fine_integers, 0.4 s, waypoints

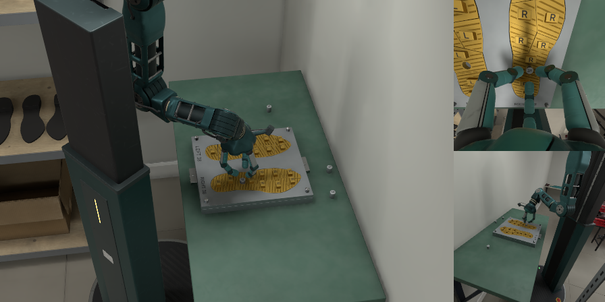R 182 -219 82, 6 -13 -99, -90 -44 0, 26, tips 0 -21 152, 18 11 152, -18 10 152. Base. Camera -733 -1008 1339, 52 49 -70, 68 -73 0
18248,-21864,8209,25964,-16237,1830,2551,0,-2108,15243,1839,1062,15212,-1805,1042,15222,0,0,0

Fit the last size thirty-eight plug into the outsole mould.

18810,-21564,10072,26902,-5809,4103,2483,0,-2095,15247,1905,1111,15212,-1811,1003,15210,-3,1,6
